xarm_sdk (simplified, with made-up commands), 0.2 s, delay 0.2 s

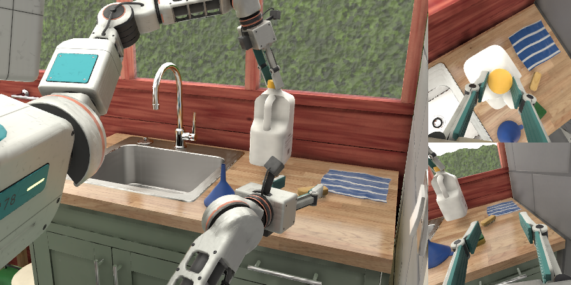R 631 307 169, 36 93 -10, 93 -36 0, 71. L 532 754 308, 33 25 -91, 59 -81 -1, 42. Camera 644 -565 543, -20 93 -31, 98 22 1
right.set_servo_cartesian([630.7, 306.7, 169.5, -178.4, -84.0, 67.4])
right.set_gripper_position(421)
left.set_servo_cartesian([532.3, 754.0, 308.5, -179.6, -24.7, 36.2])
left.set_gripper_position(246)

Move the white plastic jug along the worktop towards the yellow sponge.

right.set_servo_cartesian([629.8, 305.1, 169.6, -177.8, -84.1, 66.8])
left.set_servo_cartesian([584.3, 642.6, 316.3, -179.9, -25.2, 31.5])
left.set_gripper_position(189)
